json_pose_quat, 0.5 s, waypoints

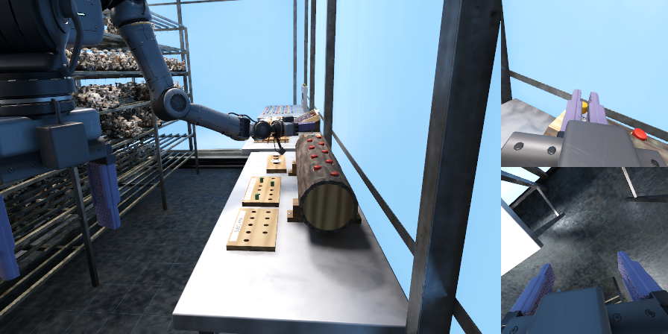R 547 -304 232, 0 0 -100, 0 -100 0, 94. L 422 754 177, 69 72 2, 72 -69 0, 12. Base. Camera 860 -460 381, -49 83 -28, 86 50 -4
{"right": {"position": [0.547, -0.304, 0.232], "rotation": [0.000, -1.000, 0.000, 0.000], "gripper": 0.094}, "left": {"position": [0.422, 0.754, 0.177], "rotation": [0.281, -0.645, -0.273, -0.656], "gripper": 0.012}, "base": [0.000, 0.000, 0.000]}

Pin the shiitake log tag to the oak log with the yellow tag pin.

{"right": {"position": [0.546, -0.304, 0.232]}, "left": {"position": [0.423, 0.752, 0.169], "rotation": [0.280, -0.645, -0.274, -0.656], "gripper": 0.000}}
